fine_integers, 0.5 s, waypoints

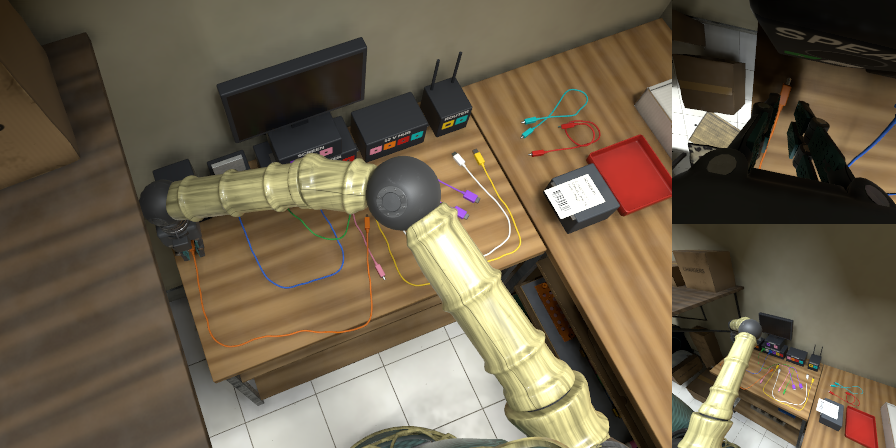R 773 277 48, -1 0 -100, -10 -100 0, 22. Camera 206 136 1320, 36 -13 -92, -36 -93 -1
77273,27674,4755,31359,-1505,-131,2208

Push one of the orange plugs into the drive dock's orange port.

77324,28222,1940,31352,-1511,-141,2208
